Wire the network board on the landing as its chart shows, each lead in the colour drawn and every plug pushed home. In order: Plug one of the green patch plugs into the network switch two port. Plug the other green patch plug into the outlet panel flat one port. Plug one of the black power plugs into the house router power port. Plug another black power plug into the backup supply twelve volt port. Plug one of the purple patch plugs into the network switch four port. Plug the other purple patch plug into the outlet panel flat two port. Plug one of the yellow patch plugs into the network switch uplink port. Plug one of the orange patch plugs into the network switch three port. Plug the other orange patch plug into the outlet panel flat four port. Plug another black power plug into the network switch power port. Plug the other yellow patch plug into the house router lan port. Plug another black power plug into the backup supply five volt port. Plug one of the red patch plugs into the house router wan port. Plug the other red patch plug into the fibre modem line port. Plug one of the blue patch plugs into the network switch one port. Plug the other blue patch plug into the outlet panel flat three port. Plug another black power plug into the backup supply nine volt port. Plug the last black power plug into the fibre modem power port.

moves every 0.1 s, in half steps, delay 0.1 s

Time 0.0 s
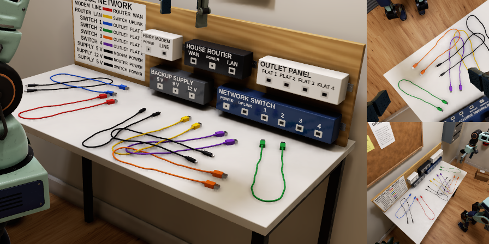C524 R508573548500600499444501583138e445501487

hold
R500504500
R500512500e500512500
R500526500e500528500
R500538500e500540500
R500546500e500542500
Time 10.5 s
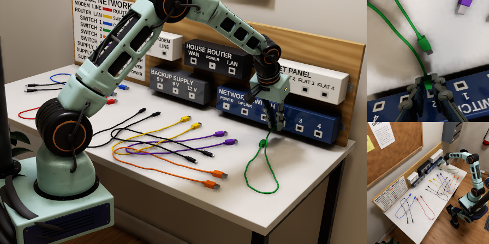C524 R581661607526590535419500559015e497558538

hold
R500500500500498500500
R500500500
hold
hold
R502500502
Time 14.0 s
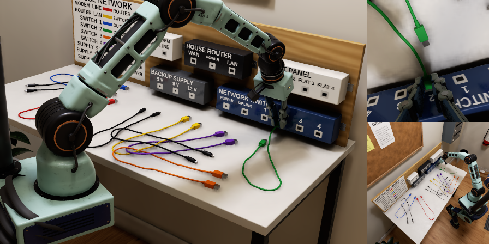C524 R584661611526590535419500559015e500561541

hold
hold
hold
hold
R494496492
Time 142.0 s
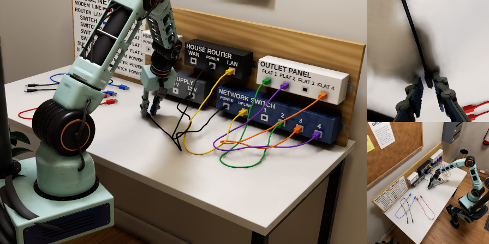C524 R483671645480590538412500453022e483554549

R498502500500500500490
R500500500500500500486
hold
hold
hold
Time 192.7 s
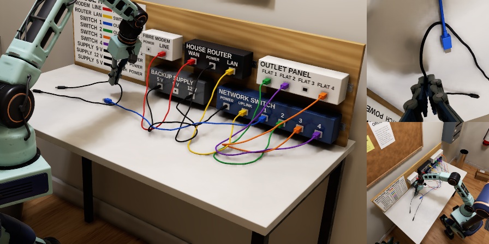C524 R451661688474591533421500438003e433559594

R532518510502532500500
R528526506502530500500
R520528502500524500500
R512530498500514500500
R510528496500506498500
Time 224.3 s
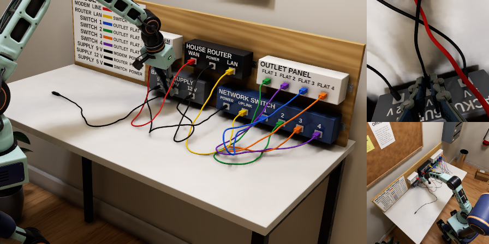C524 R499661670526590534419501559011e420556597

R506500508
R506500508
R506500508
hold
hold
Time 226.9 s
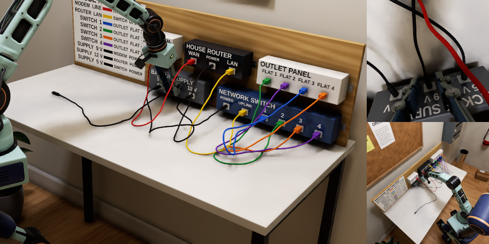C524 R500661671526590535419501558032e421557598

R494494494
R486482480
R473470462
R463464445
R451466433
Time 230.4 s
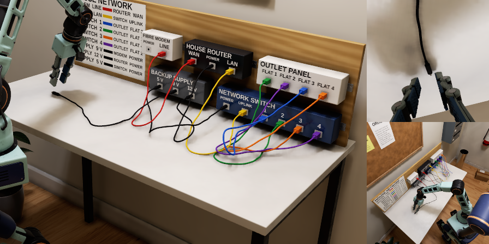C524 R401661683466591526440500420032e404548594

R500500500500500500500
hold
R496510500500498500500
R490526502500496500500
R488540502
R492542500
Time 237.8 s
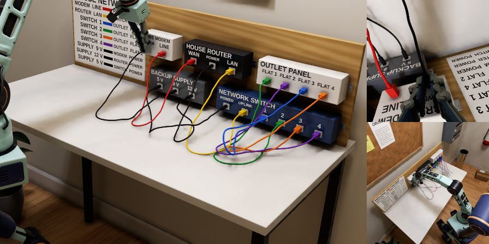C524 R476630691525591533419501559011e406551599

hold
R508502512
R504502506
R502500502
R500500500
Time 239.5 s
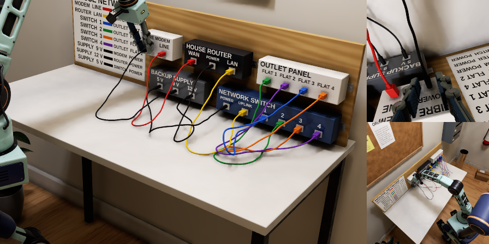C524 R476630690526590535419501559032e405549597

R486478482
R474464466
R463458449500498498500
R457462431500496496500
R459470415500494496500
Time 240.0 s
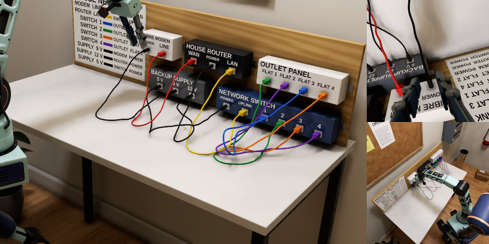C524 R468621680528589536419502558032e398542584

R487476410500494494500
R525476412500494494500
R555476417500492494500
R571474423500492494500
R579472431500492494500
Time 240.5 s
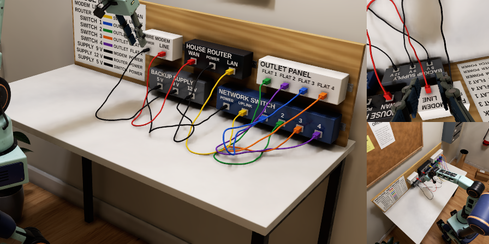C524 R475614656530587539415506552032e393537567

R583472433500494494500
R583472435502494494500
R579474437502492494500
R581474437500492492500
R583472435502494492500
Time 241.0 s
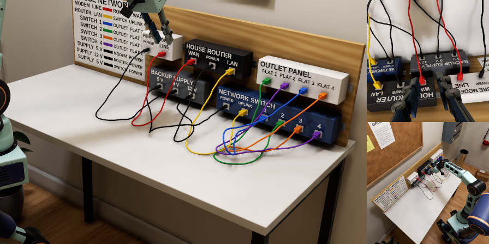C524 R498607638532585542412511546032e398537566

R583472435502494492500
R583472435502494492500
R577474441502494492500
R569476447502494494500
R557482455502496496500
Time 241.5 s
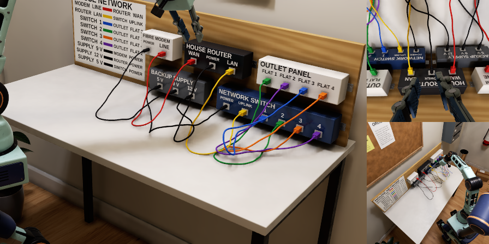C524 R519599622534582546410515541032e409540568

R542488467
R524492480500500498500e516508508
R510496492
hold
R500498500
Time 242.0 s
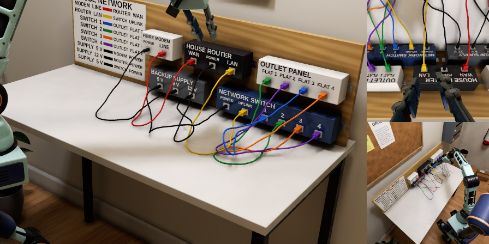C524 R525598617535582546410515540032e414542569

hold
hold
hold
hold
hold
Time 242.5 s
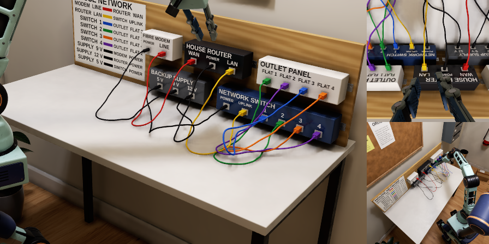C524 R525597617535581546410516540032e414542569

hold
hold
hold
hold
hold
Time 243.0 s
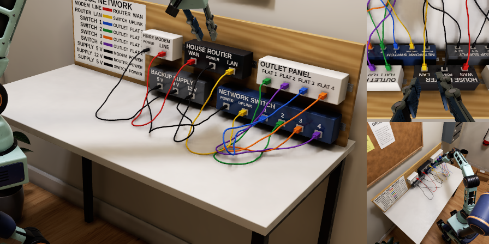C524 R525597617535581546410516540032e414542569

done
